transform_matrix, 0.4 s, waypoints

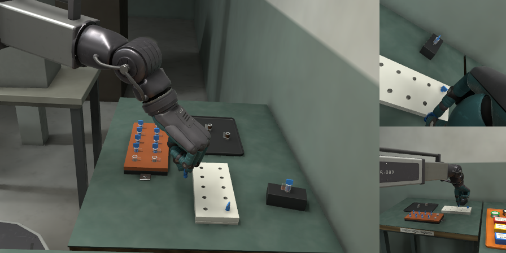R 631 -399 89, -7 5 -100, 84 -53 -9, 0, tips 23 40 122, 21 55 121, 6 29 74, -7 27 66, -18 29 66. Base. Camera 449 -970 495, 27 84 -46, 96 -28 7
matrix: 0.535 0.842 -0.069 0.631 0.845 -0.532 0.054 -0.399 0.009 -0.087 -0.996 0.089; gripper: 0.000; thumb: 0.023 0.040 0.122; index: 0.021 0.055 0.121; middle: 0.006 0.029 0.074; ring: -0.007 0.027 0.066; little: -0.018 0.029 0.066
base: 0.000 0.000 0.000

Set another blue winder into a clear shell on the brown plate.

matrix: 0.946 0.325 -0.020 0.581 0.325 -0.942 0.087 -0.311 0.009 -0.089 -0.996 0.089; thumb: 0.023 0.042 0.122; index: 0.021 0.052 0.119; ring: -0.008 0.026 0.067; little: -0.016 0.029 0.065
